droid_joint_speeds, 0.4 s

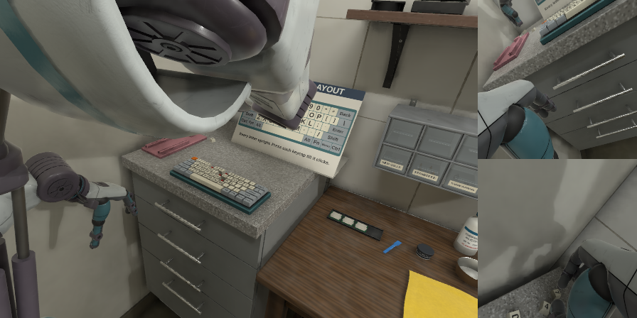R joints 73 2 -75 54 29 -51 48, 895 172 916, 15 3 -99, 96 24 15, 9, tips 24 38 133, 26 80 135, 9 54 93. L joints -30 19 -9 137 -5 -60 22, 292 200 782, 2 2 -100, -100 1 -2, 119, tips 22 14 152, 30 -130 154, 6 -130 154. Torso joints 560. Base. Camera -162 -305 1332, 84 28 -47, 35 -93 7

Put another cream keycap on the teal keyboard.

[-0.08, -0.06, 0.00, -0.17, -0.06, 0.14, -0.01, 0.93, 0.000, 0.003, 0.000, 0.000, -0.005, 0.000, 0.000, 0.000, 0.000, 0.00, 0.00, 0.00, 0.00, 0.01, 0.00, 0.00, 0.00, 0.000, 0.000, 0.000, 0.000, 0.000, 0.000, 0.000, 0.000, 0.000, 0.000, 0.000, 0.000, 0.000]
